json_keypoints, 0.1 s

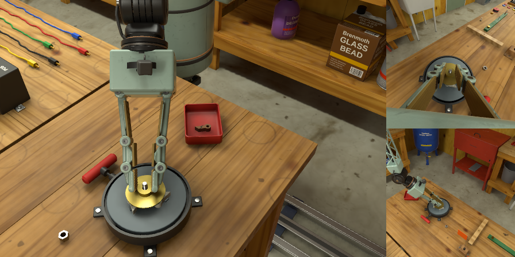R 679 504 91, 56 44 -70, 62 -79 0, 29. Camera 963 853 660, -55 -45 -70, -62 78 -1
{"arm": {"points": [611.9, 451.9, 175.7, 664.0, 523.5, 91.2, 694.1, 485.0, 91.2]}}

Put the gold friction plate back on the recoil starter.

{"arm": {"points": [611.9, 451.9, 170.8, 672.6, 512.5, 86.2, 685.5, 496.0, 86.2]}}
